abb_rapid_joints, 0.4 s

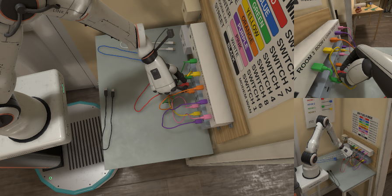R joints -20 35 114 117 -57 36, 675 20 124, 67 -4 -74, -17 -98 -10, 1, tips 20 51 176, 23 81 178, 9 64 90, -15 61 79, -31 60 72. Torso joints 556. Camera 451 -270 920, 7 32 -95, 97 -24 -1
MoveAbsJ [-20.0,35.2,114.4,117.4,-56.6,35.9], vmax, fine, tool0;
g_MoveTo 0.6;
Set_thumb [20.4,50.8,176.1];
Set_index [22.7,81.2,177.7];
Set_middle [9.0,64.0,89.5];
Set_ring [-14.7,61.2,79.2];
Set_little [-31.4,59.9,72.1];
Set_torso [555.9];

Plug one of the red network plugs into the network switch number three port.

MoveAbsJ [-19.2,35.6,112.7,119.0,-55.6,34.1], vmax, fine, tool0;
g_MoveTo 0.0;
Set_thumb [22.5,62.9,172.7];
Set_index [24.4,70.4,174.1];
Set_middle [8.9,63.8,89.5];
Set_ring [-14.6,61.2,79.1];
Set_little [-30.6,59.4,72.5];
